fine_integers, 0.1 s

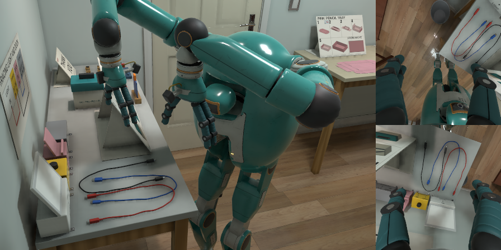R 429 -162 291, -8 1 -100, 22 98 0, 126, tips 0 -75 146, 12 74 147, -12 74 147. L 426 104 334, 0 0 -100, 0 -100 0, 126, tips 0 75 145, 12 -74 147, -12 -74 147. Base. Camera 962 552 757, -66 -55 -51, -66 75 4
42945,-16200,29124,-3349,-30458,-93,12610,0,-7492,14557,1151,7366,14673,-1152,7365,14673,42648,10428,33443,31402,0,33,12610,0,7514,14544,1152,-7406,14654,-1152,-7406,14654,0,0,0

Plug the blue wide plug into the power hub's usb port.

43972,-17566,26922,-4436,-30517,-173,12610,0,-7487,14559,1152,7360,14675,-1151,7360,14675,42652,10431,33418,31402,2,26,12610,0,7514,14544,1152,-7405,14655,-1151,-7406,14654,-15,7,-1
